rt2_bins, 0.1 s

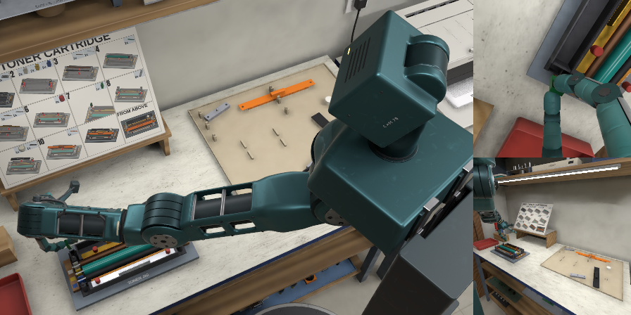R 556 350 97, -2 -10 -99, -96 28 -1, 81, tips 0 -122 127, 10 6 153, -11 6 153. Base. Camera -147 478 1252, 42 -42 -80, -68 -73 3

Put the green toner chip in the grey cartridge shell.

0 128 128 121 128 128 128 122 128 128 128 128 128 128 128 128 128 128 128 128
